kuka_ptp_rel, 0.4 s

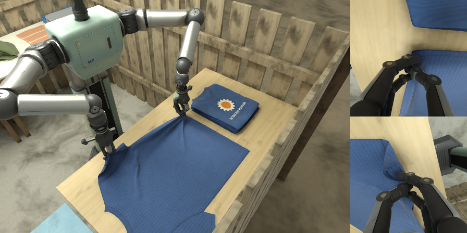R joints 103 46 -118 124 -69 -3 -1, 416 -220 108, 0 0 -100, -97 25 0, 0, tips 0 1 140, 23 -14 139, 0 14 150, -23 -11 140. L joints 97 48 -122 115 -64 -7 -21, 444 253 56, 0 0 -100, 100 9 0, 0, tips 0 2 143, 23 12 139, 0 -13 150, -23 7 142. Torso joints 764. Base. Camera 1140 -469 1056, -50 48 -72, 71 71 -2

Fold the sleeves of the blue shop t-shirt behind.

R: PTP_REL {A1 2.91, A2 -3.49, A3 2.14, A4 -8.76, A5 -2.04, A6 7.06, A7 -13.54}
R: GRIP(0.2)
L: PTP_REL {A1 1.70, A2 -1.06, A3 0.70, A4 -3.28, A5 -1.05, A6 3.24, A7 -1.75}
SET_torso({t1 -1.4})
